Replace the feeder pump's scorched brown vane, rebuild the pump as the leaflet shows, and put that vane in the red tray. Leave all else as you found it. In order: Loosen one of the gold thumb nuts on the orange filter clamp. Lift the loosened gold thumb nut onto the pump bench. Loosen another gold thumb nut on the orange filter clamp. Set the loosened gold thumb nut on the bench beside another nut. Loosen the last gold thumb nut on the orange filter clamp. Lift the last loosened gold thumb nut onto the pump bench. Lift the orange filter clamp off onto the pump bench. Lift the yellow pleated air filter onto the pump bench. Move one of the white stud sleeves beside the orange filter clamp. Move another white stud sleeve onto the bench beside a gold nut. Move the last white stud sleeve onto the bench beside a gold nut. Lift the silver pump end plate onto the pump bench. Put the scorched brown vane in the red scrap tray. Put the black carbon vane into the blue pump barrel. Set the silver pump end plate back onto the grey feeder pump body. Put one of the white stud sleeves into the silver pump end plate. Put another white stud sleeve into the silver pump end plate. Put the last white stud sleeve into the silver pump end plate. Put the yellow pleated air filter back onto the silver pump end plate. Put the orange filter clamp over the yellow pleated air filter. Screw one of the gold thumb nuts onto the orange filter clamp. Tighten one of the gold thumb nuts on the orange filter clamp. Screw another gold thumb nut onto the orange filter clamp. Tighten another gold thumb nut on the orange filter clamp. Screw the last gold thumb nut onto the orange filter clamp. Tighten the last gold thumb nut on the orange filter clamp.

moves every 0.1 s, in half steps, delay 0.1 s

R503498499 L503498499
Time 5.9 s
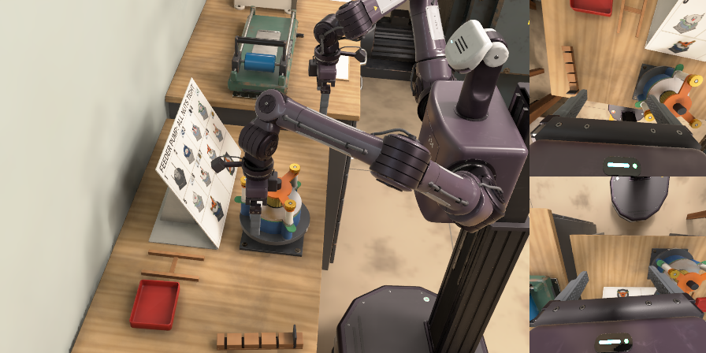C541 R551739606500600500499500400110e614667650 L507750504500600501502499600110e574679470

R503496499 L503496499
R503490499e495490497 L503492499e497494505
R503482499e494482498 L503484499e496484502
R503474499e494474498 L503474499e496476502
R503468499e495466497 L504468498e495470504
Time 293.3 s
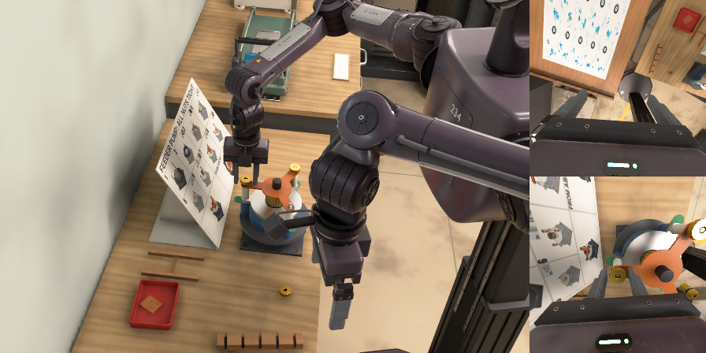C541 R500765549500600500600500505038e552663591 L533676391500600501486499599110e604604365

R502498501499394502500
R503500499499394502500
R503498499500392500500e490486493
R503498499500392500500
R501498498500392500500
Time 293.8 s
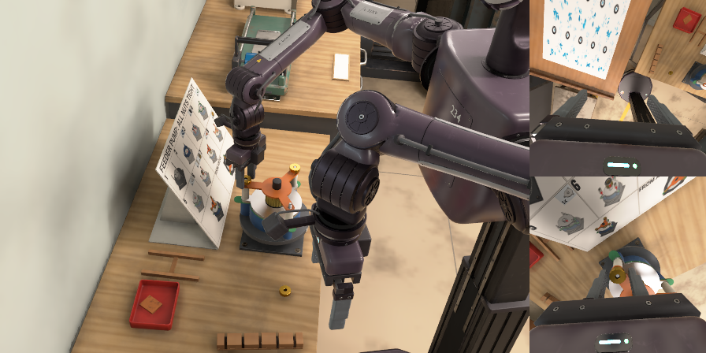C541 R500765549500600500547500588038e551660590 L533676391500600501486500599110e604604365

R503498499500394500500
R502498501500394500500
R503498499499394502500e492486494
R503498499499394502500
R503498499500392500500
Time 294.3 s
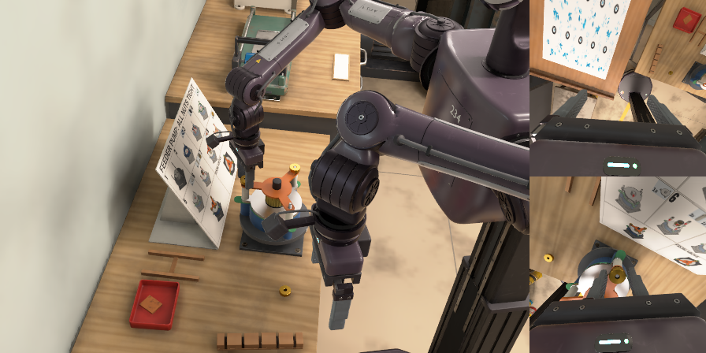C541 R500765549500600500448500586038e550657589 L533676391500600501486499599110e604604365

R503498499500392500500
R502498501500394500500
R502498501500402500500e488486489
R503498499500438500500
hold
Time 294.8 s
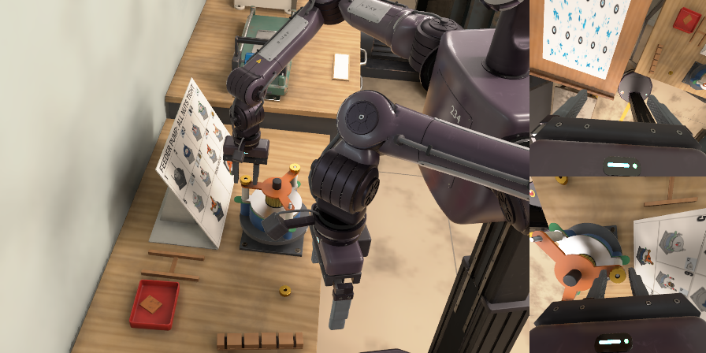C541 R500765549500600500400500502038e548654588 L533676391500600501486499599110e604604365

hold
hold
R502500501500500500462
hold
hold
R503498499
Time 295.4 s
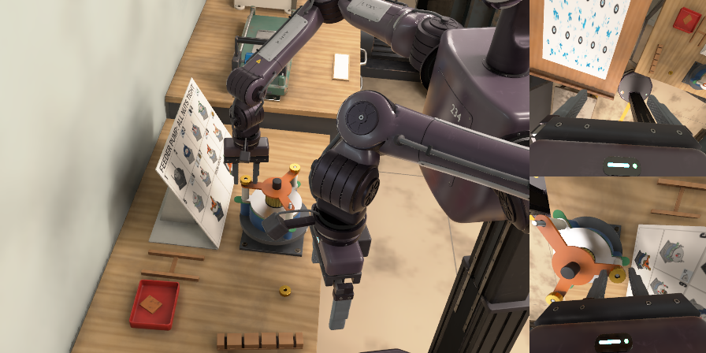C541 R500765549500600500400500493038e548654588 L533676391500600501486499599110e604604365

hold
hold
R503498499500508500500
R503498499500546500500
R503498499500586500500
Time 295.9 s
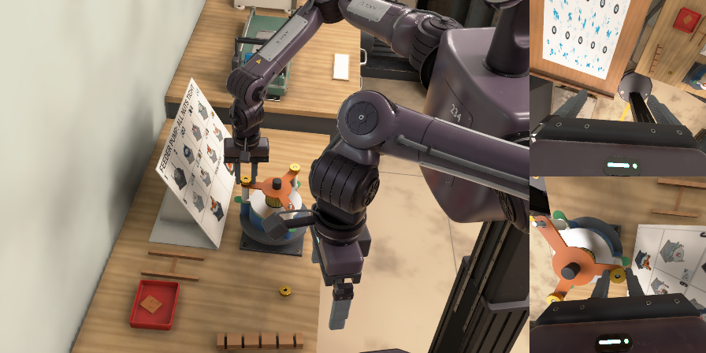C541 R500765549500600500400500495028e548654588 L533676391500600501486499599110e604604365

R501498498500604500500
R501498498500608500500
R501498498500608500500e500508500
R501498498500606500500
R500498500500606500500
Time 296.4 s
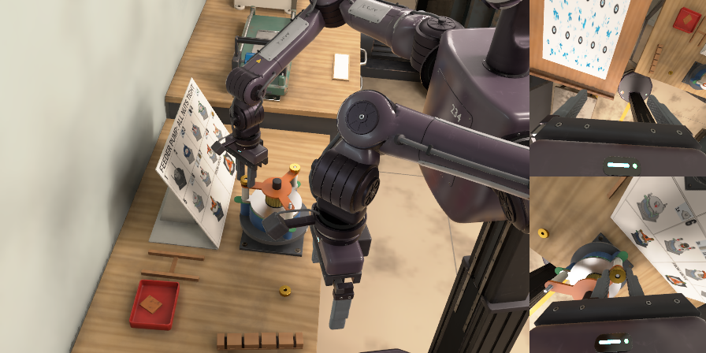C541 R500765549500600500438500578028e549657589 L533676391500600501486500599110e604604365

R500498500500606500500
R500498500502606501500
R500498500502608501500e498506496
R500498500500608500500
R500498500500608500500
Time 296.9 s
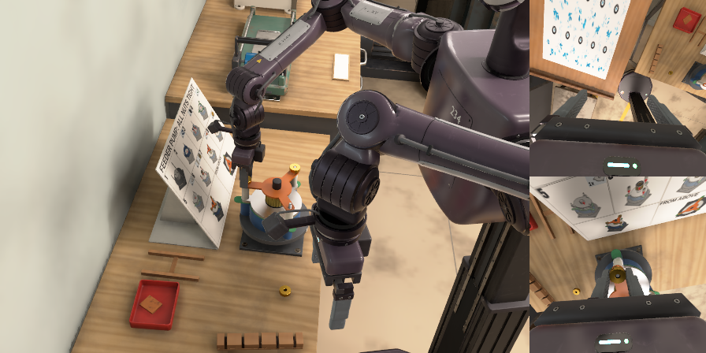C541 R500765549500600500535500594028e551660590 L533676391500600501486499599110e604604365

R502498501500606500500
R502498501500606500500
R502498501501608498500
R502498501501608498500e494508494
R502498501501608498500
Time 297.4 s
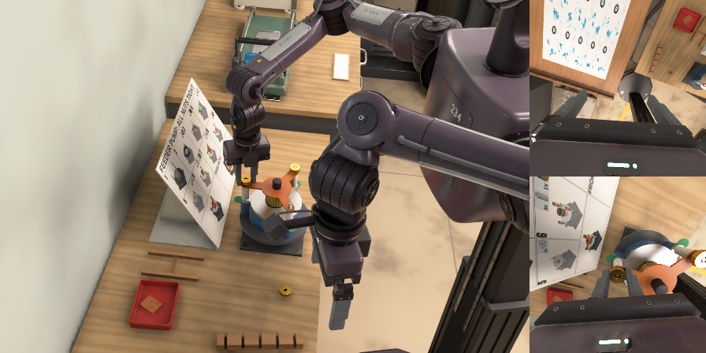C541 R500765549500600499598500518028e553664591 L533676391500600501486499599110e603604365

R502498501501606498500
R502498501500606500500
R502498501500608500500e496508495
R502498501500608500500
R502498501500606500500
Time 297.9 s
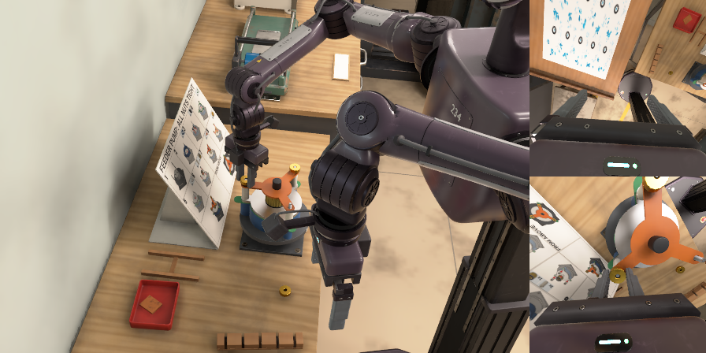C541 R500765549500600500566500425028e553666591 L533676391500600501486499599110e603604365

R502498501500606500500
R503498499500600500500
R503498499500562500500
hold
hold
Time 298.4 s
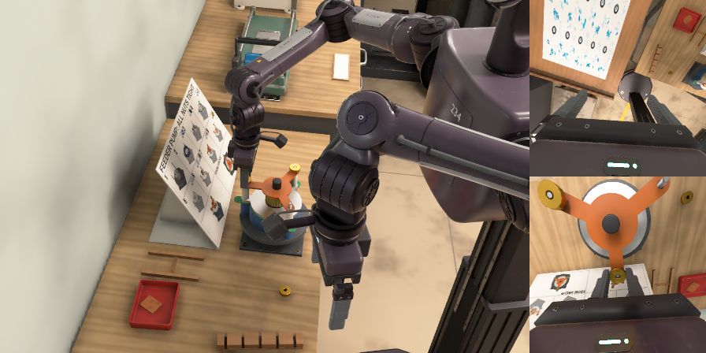C541 R500766549500600500484500401028e555668591 L533676391500600501486499599110e603604365

R503498499500500500500
R503498499500500500515
R503498499500500500509
hold
hold
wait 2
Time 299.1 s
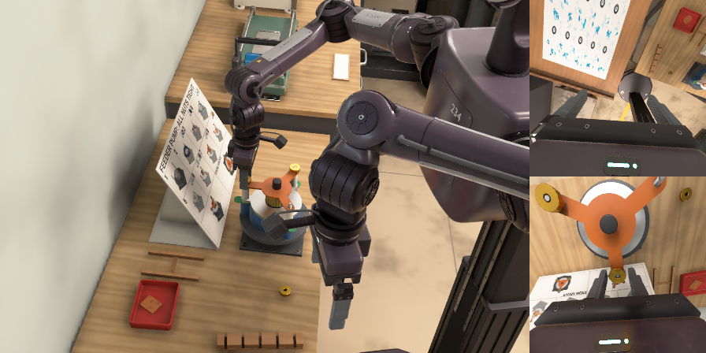C541 R500765549500600500483500401037e555668591 L533676391500600501486499599110e603604365

R502498501500492500500
R502498501500454500500e491490496
R503498499500414500500
R501498498500396500500
R503498499500394500500
